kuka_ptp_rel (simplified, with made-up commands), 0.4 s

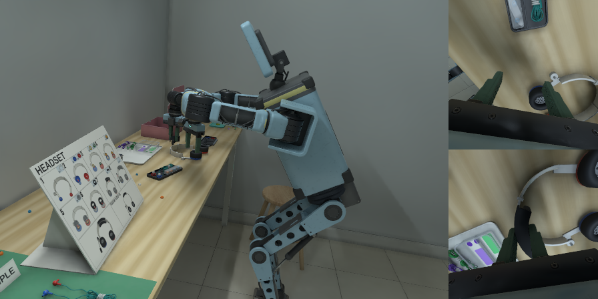R joints 116 20 -83 69 83 -92 -32, 624 -126 70, 0 1 -100, -99 16 0, 21. L joints 130 18 -100 98 -83 82 127, 483 34 88, 0 0 -100, 74 -67 0, 70. Torso joints 344. Base. Camera 125 1550 586, 13 -94 -30, -98 -17 10

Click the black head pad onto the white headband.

R: PTP_REL {A1 -0.27, A2 -1.58, A3 -0.29, A4 -2.07, A5 -0.26, A6 0.16, A7 -3.29}
R: GRIP(0.0)
L: PTP_REL {A1 -0.02, A2 0.09, A3 0.00, A4 0.02, A5 -0.01, A6 -0.03, A7 -0.06}
